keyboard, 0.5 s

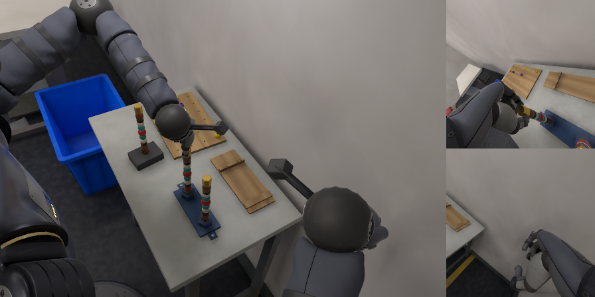R 216 510 266, 0 100 0, 78 0 62, 21, tips 16 22 106, 17 73 107, 6 44 74, -10 40 66, -22 39 59. L -58 672 606, -1 100 -1, -3 -1 -100, 10, tips 16 -29 124, 15 -65 125, 6 -43 74, -10 -41 66, -21 -39 60. Base. Camera 895, 5 74 67, 100 -6 0

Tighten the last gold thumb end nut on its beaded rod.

R> x1 L> d1 k1 e48 x10 thumb 1 -9 -3 index 1 9 -3 middle 0 0 -2 ring 0 0 -2 little 0 -1 -3
